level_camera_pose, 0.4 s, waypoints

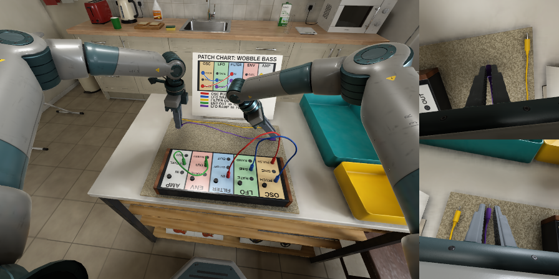R 273 507 505, 67 74 -6, -9 0 -100, 18. L -136 493 544, -6 100 1, 13 -1 99, 10. Base. Head 6 47. Camera 564, 0 74 68, 100 0 0
R568627376567574494491500400018 L466623386494600501513499599010 B500500500 E500500

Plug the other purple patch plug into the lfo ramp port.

R569634376571570492489500401018 L466623386500600500513500599000
